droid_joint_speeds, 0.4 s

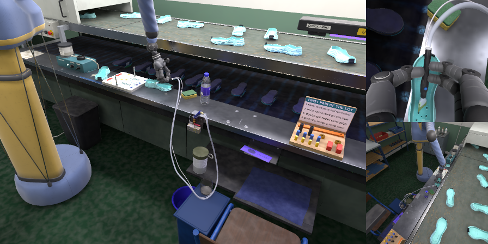R joints 6 94 -67 96 -38 -23 -66, 248 -925 817, -12 -38 -92, -94 34 -1, 6, tips 0 -17 158, 15 12 159, -15 12 160. Torso joints 914. Base. Camera -1419 -1101 1562, 83 3 -55, 4 -100 1

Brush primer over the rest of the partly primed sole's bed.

[0.13, 0.01, -0.20, -0.15, 0.11, 0.12, -0.11, 1.00, 0.000, 0.000, 0.000, 0.000, 0.000, 0.000, 0.000, 0.000, 0.000, -0.002, 0.000, 0.000, 0.000]
